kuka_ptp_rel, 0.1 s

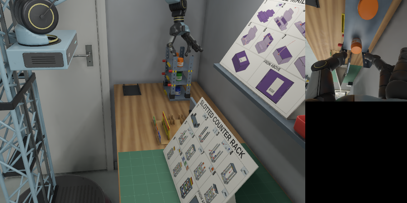R joints -31 53 4 78 -23 59 38, 745 357 1090, 6 -31 -95, 99 17 1, 52, tips 0 -38 176, 30 123 158, 0 36 178, -30 121 160. Torso joints 715. Base. Camera 349 -1068 1509, 15 88 -45, 99 -15 3

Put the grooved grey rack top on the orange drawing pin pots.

PTP_REL {A1 0.47, A2 -1.30, A3 -0.98, A4 0.77, A5 1.63, A6 0.41, A7 3.31}
GRIP(33.6)
SET_thumb({thumb_x 0.0, thumb_y 3.8, thumb_z 0.0})
SET_middle({middle_x 0.0, middle_y -3.9, middle_z 0.0})
